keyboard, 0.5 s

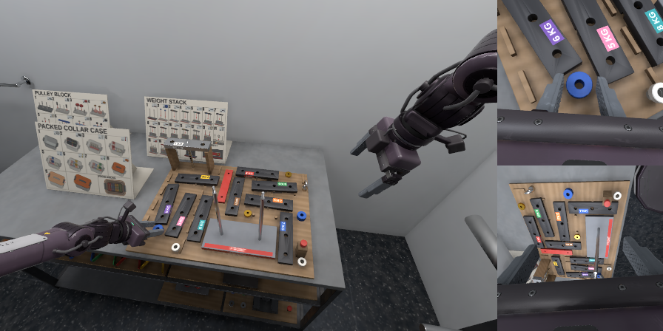R 264 361 352, -24 95 20, -12 17 -98, 110. L -342 716 404, 40 76 52, 79 0 -62, 42. Base. Camera 761, 0 70 72, 100 0 0

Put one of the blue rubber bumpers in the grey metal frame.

L> f15 x40
